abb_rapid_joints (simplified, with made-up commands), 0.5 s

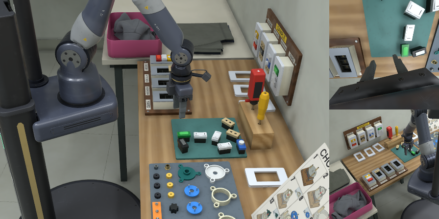R joints 35 34 111 1 35 -26, 343 -195 87, 0 2 -100, -17 -99 -2, 51. Torso joints 532. Base. Camera -271 -1237 943, 38 72 -58, 89 -46 2
MoveAbsJ [35.1,34.4,111.2,1.2,35.1,-26.3], v10, fine, tool0;
g_MoveTo 50.7;
Set_torso [532.4];
Set_base [0.0,0.0,0.0];

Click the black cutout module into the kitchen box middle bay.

MoveAbsJ [52.4,39.8,103.3,0.7,37.5,-48.2], v300, fine, tool0;
Set_base [-0.1,-0.1,0.0];
